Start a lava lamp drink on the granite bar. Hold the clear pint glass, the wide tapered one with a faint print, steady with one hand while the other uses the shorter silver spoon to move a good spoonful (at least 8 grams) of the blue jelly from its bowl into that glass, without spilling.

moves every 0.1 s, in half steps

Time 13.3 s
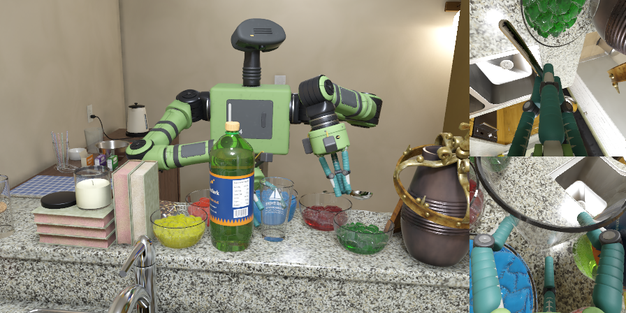C515 R526607504543557430460443429088e435586564 L566581477528593475594479527013e593546543

L529502515516538485500
L529500515516538485500
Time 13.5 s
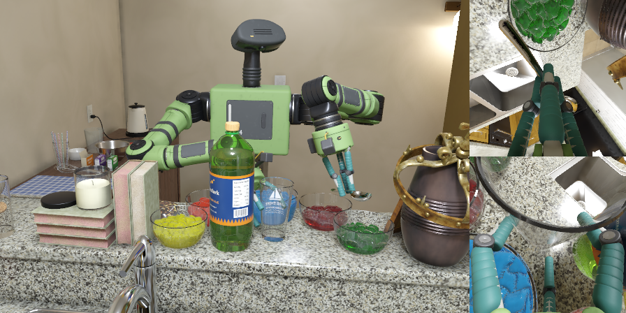C515 R526607504543557430460443429088e435587564 L569581479530592476595473514013e595545544

L528502514519538484500
L528502514517538483500e518482510
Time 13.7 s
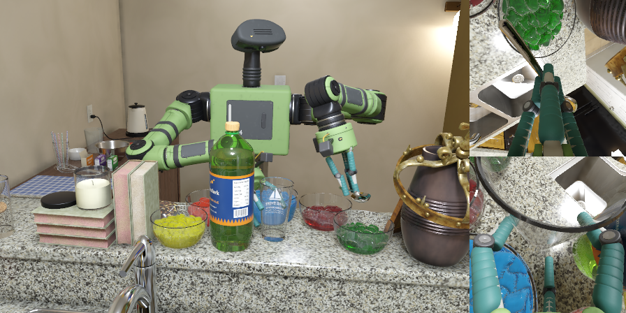C515 R526607504543557430460443429088e435587564 L571581480531592478595468501013e597544544

L527502515517538483500e519480511
L525500517516538485500
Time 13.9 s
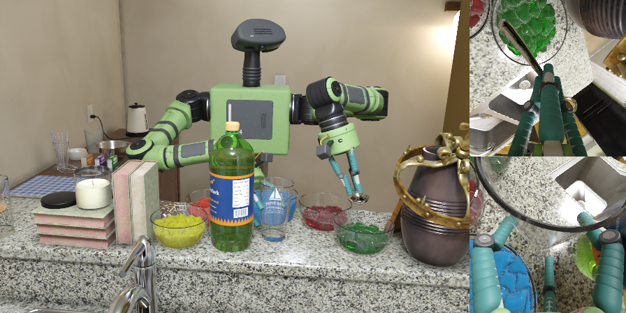C515 R526607504543557430460443428088e435586564 L574581481534592478592463487013e599542545

L524502518517538486500
L521502518516538485500e518488510
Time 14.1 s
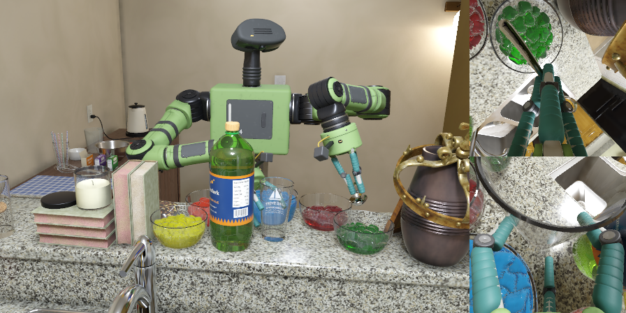C515 R526607504543557430460442429088e435586564 L575581483535591479589461477013e601542546

L520502517516538485500e516482512
L517500517516538485500e515484510
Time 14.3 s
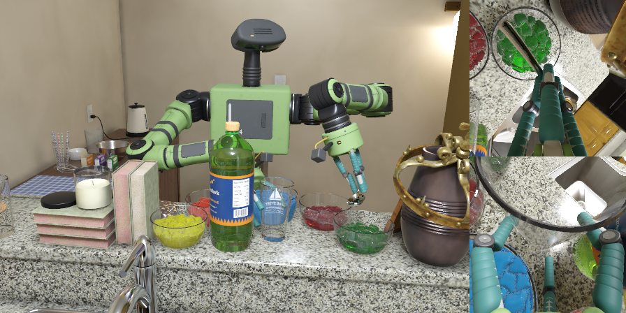C515 R526607504543557430460443429088e435586564 L578582485538590479581457461013e602540547

L516502519517538483500e513490509
L513502519517538483500e513492509
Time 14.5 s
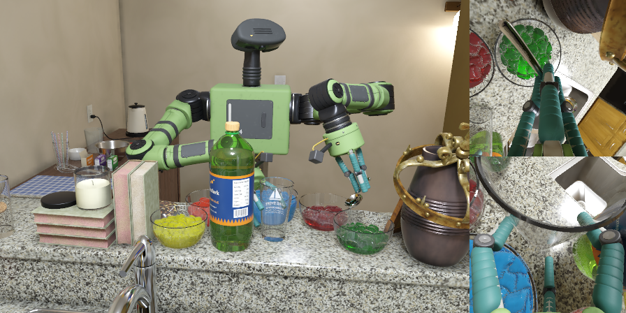C515 R526607504543557430460443429088e435586564 L579582486539590479576456452013e604539548

L510502519517538483500e509482511
L510500519516536485500e509480511
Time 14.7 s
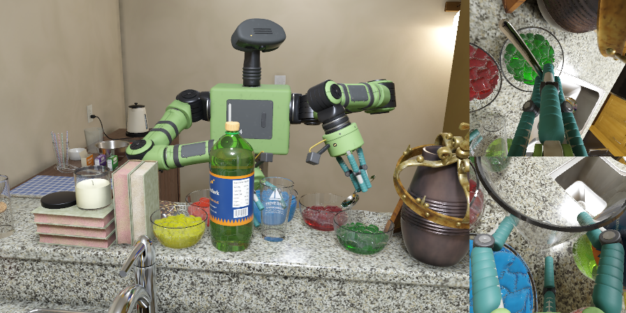C515 R526607504543557430460443429088e435586564 L580582488542588479564455437013e605538549

L507500519517536486500
L503500521517538486500
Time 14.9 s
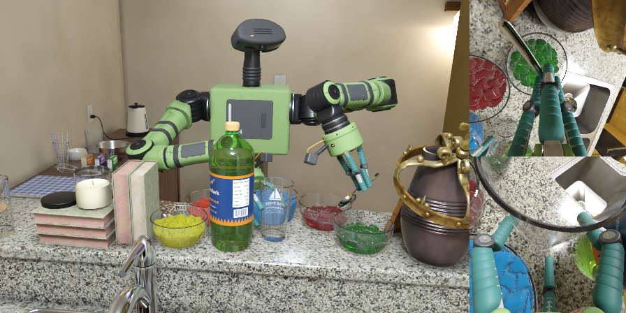C515 R526607504543557430460443429088e435587564 L581582490544588479554456428013e606536550

L497502521517540486500
L492502525516540488500e508486509
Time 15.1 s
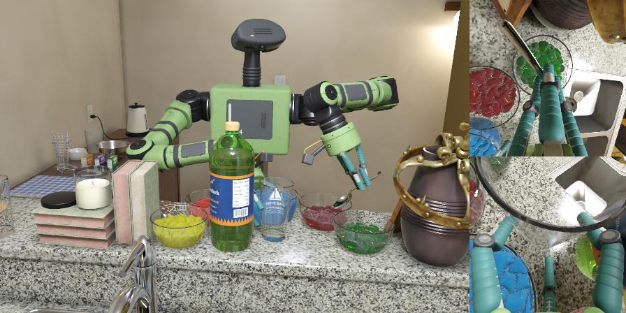C515 R526607504543557430460443429088e435586564 L580582492545587478541458419013e607536551

L488502526516538488500e504476511
L485500529516538488500
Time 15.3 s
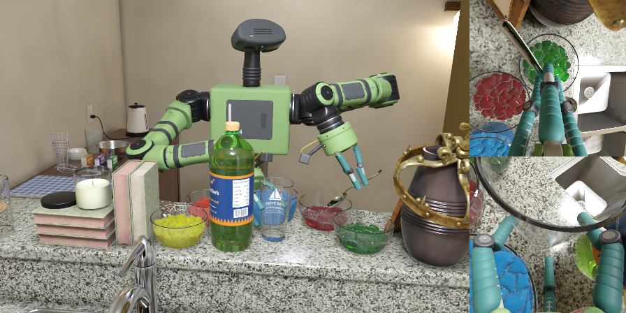C515 R526607504543557430460443429088e435587564 L579583495546586477529461413013e607534552

L481500531516538488500
L478500531517538486500
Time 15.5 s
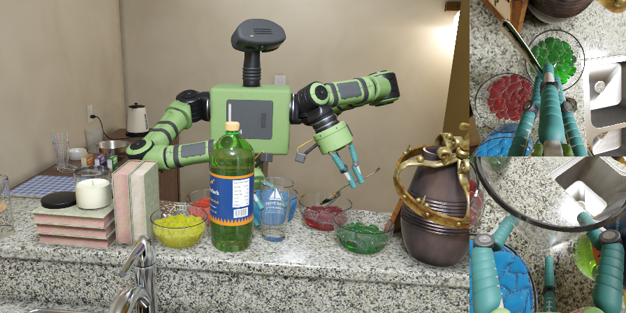C515 R526607504543557430460443429088e435586564 L577582498546585475516465408013e607532553

L474502533517538486500e493478505
L471502533517540486500e489470506
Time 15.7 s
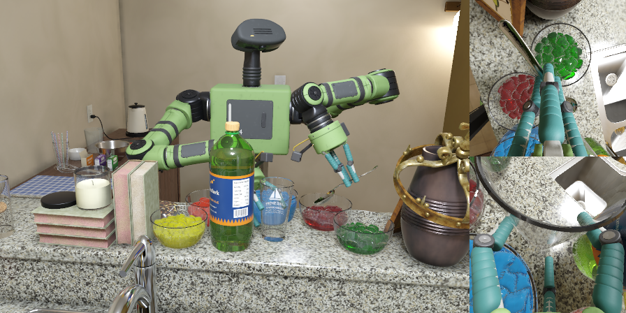C515 R526607504543557430460443429088e435586564 L575583501547584474503469405013e607531553

L469502536516540488500
L466502539518538489500
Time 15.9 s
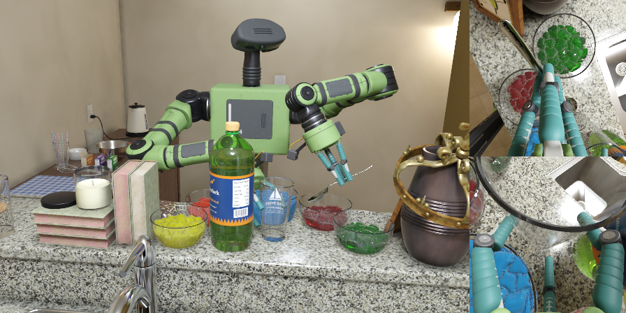C515 R526607504543557430460443429088e435586564 L573583503547584473492473404013e606528553

L463502539518538489500e484484500
L460502540517538486500e476470503
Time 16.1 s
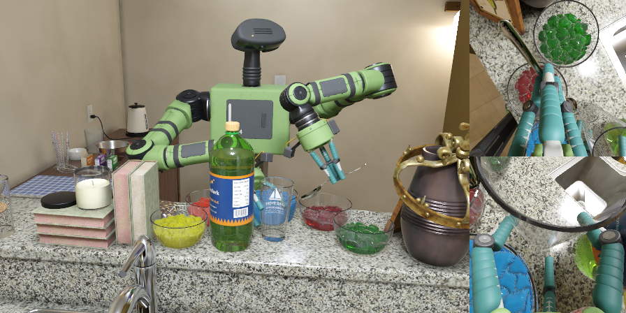C515 R526607504543557430460443429088e435586564 L568583508547583471476481405013e605527553

L459502541517540486500e473468503
L456502541516540488500
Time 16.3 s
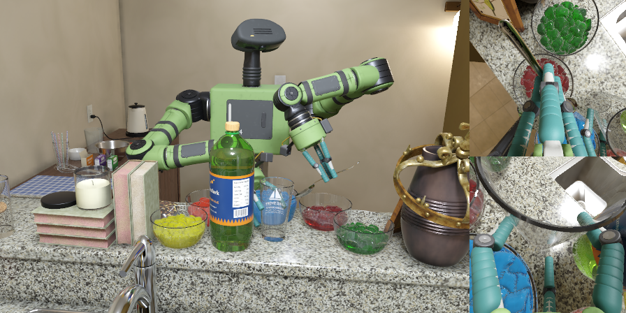C515 R526607504543557430460443429088e435586564 L564583512547583470463487408013e602524554

L455500543516538488500
L457502540516536488500
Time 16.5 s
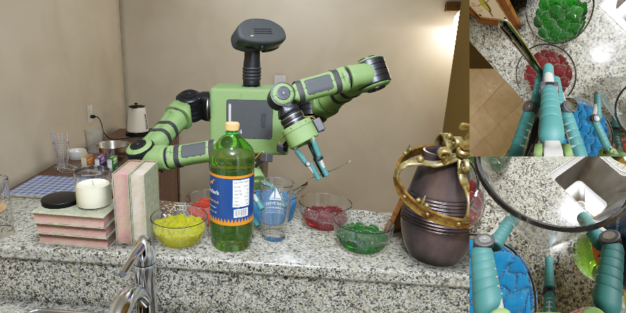C515 R526607504543557430460443429088e435586564 L561583515547583468454492412013e600523553

L471500528512524492500
hold
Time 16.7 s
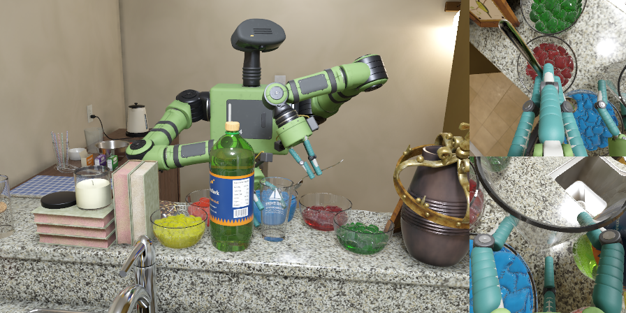C515 R526607504543557430460443429088e435586564 L557583518547582467445498417013e598522553

hold
L501502498500500500500
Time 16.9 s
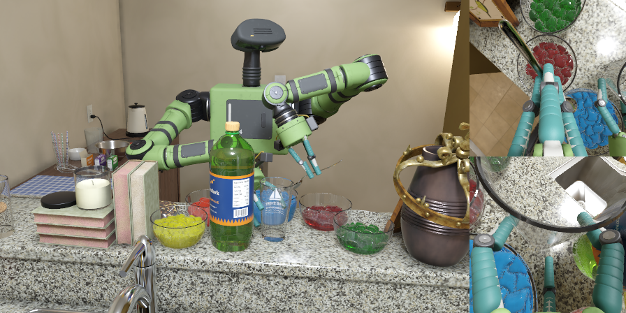C515 R526607504543557430460443429088e435586564 L557583518546583468445498417013e597522553

hold
L499504502
